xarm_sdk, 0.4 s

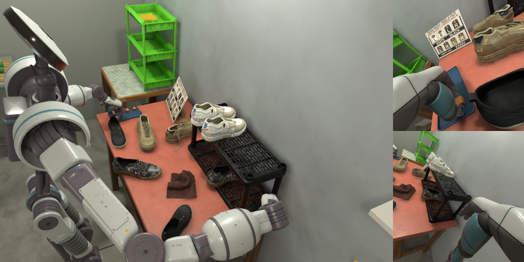R 698 -564 302, 12 13 -98, 70 69 18, 119, tips 21 -12 152, 30 128 154, 6 128 155. L 461 718 26, 0 0 -100, -100 -7 0, 8, tips 22 -38 153, 24 -79 155, 9 -54 93. Base. Camera -20 -1189 1399, 40 69 -61, 88 -46 7
right.set_servo_cartesian([698.0, -564.2, 302.2, 169.9, -0.2, 134.9])
right.set_gripper_position(850)
right.move_thumb(20.9, -12.1, 152.3)
right.move_index(29.6, 127.9, 153.8)
right.move_middle(5.7, 128.4, 154.6)
left.set_servo_cartesian([461.0, 718.4, 26.3, -179.9, 0.1, -85.9])
left.set_gripper_position(55)
left.move_thumb(21.6, -38.3, 153.3)
left.move_index(23.7, -78.8, 154.8)
left.move_middle(8.7, -54.0, 92.7)
base.move(0.0, 0.0, 0.0)

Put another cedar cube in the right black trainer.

right.set_servo_cartesian([697.9, -563.9, 302.2, 169.9, -0.2, 134.9])
right.move_thumb(20.9, -12.1, 152.4)
right.move_middle(5.7, 128.7, 154.7)
left.set_servo_cartesian([460.8, 718.5, 38.3, -179.9, 0.1, -85.9])
left.set_gripper_position(0)
left.move_thumb(22.7, -49.7, 149.9)
left.move_index(25.5, -68.2, 152.0)
left.move_middle(8.7, -53.0, 88.7)
base.move(0.1, 0.0, 0.0)
